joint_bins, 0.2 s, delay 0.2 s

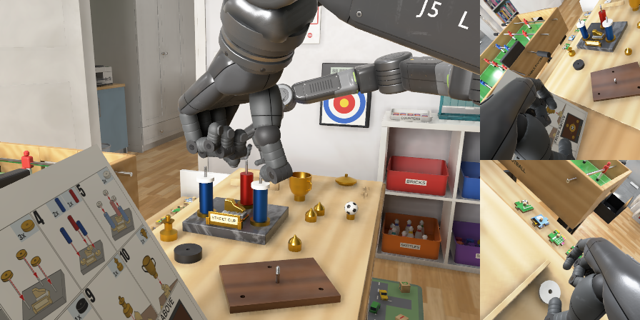R joints 102 79 -110 66 118 -42 -18, 523 -590 793, 0 18 -98, 100 -7 -1, 27, tips 16 17 106, 16 76 108, 6 43 74, -10 40 66, -22 39 60. L joints 103 44 -73 77 110 -79 -22, 567 187 999, -12 -7 -99, -50 86 0, 29, tips 16 -16 107, 16 -77 108, 6 -44 74, -10 -40 66, -21 -39 60. Torso joints 190. Base. Camera 596 604 1125, -4 -97 -25, -100 5 0

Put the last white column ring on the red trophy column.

128 128 127 127 129 129 127 73 128 128 128 128 128 128 128 128 128 128 128 128 128 128 128 128 128 128 128 128 128 128 77 128 128 128 128 128 128 128 128 128 128 128 128 128 128 128 128 128 128 128
